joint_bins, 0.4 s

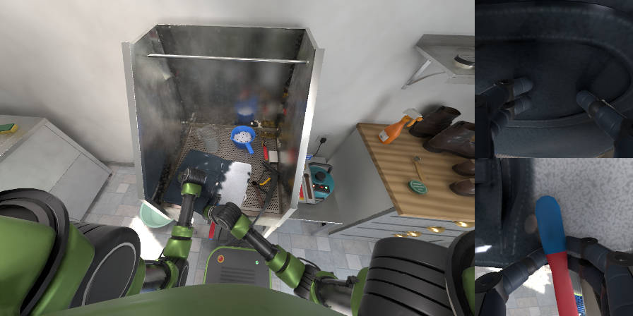R joints -57 -9 112 12 -57 149, 309 138 852, 20 8 -98, -13 -99 -11, 12, tips 0 -13 143, 12 18 146, -12 15 146. L joints -1 -8 110 -40 -79 -89, 491 284 845, 34 -1 -94, 12 99 3, 49, tips 0 34 145, 12 -31 146, -12 -32 146. Torso joints 655. Base. Head 5 55. Camera 102 6 1651, 57 5 -82, 9 -100 0

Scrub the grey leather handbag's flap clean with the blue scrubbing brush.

128 125 158 118 82 130 0 128 128 128 128 128 128 128 128 128 125 132 151 136 101 132 131 128 136 128 128 122 128 128 120 128 128 128 128 128 128 128
